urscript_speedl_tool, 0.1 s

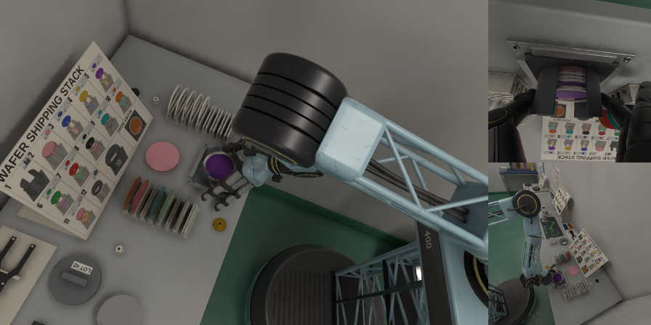R 117 958 454, -69 70 19, -26 1 -96, 98, tips 0 -64 176, 30 117 164, 0 57 178, -30 114 165. Camera 1008, 17 88 44, 98 -19 0

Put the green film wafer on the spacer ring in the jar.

speedl(in_tool([-0.132, -0.001, -0.127, 0.00, 0.00, 0.00]), a=5)
rq_move(73)
set_thumb([0.000, -0.029, 0.000])
set_index([0.000, 0.032, -0.026])
set_middle([0.000, 0.043, -0.001])
set_ring([0.000, 0.023, -0.017])
